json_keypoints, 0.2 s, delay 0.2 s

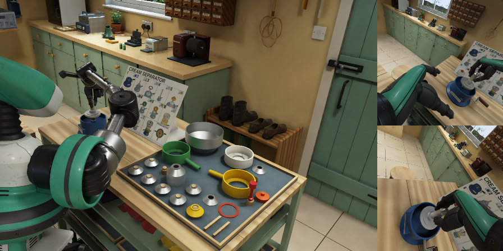R 677 68 155, 2 2 -100, 98 21 2, 11, tips 15 32 124, 24 59 126, 6 57 125, -10 43 56, -22 41 51. L 577 242 171, 25 -78 -57, -95 -31 1, 96, tips 15 12 123, 23 -106 124, 6 -106 125, -10 -40 66, -21 -39 60. Base. Camera -562 -569 738, 88 13 -45, 17 -98 5
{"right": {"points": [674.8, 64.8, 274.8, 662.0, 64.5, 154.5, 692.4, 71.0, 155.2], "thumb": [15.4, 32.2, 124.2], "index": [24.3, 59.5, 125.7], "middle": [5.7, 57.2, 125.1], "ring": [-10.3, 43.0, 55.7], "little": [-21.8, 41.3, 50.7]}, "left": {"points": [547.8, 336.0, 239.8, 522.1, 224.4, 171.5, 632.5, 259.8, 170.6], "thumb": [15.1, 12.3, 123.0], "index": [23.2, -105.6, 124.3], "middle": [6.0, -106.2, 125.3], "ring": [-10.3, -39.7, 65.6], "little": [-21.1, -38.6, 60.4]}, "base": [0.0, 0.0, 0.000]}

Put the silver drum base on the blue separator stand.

{"right": {"points": [674.7, 65.3, 250.6, 667.2, 66.1, 130.4, 686.7, 70.3, 130.9], "thumb": [17.2, 45.2, 120.3], "index": [22.1, 49.5, 122.7], "middle": [5.7, 53.8, 123.7], "ring": [-10.4, 43.3, 55.3], "little": [-21.2, 40.9, 51.2]}, "left": {"points": [547.5, 336.0, 240.0, 521.8, 224.5, 171.8, 632.2, 259.9, 170.9], "thumb": [15.1, 12.0, 123.1], "index": [22.6, -105.7, 124.2], "middle": [5.5, -106.2, 125.3], "ring": [-10.4, -39.7, 65.6], "little": [-20.6, -38.4, 60.9]}, "base": [-0.1, 0.0, 0.000]}
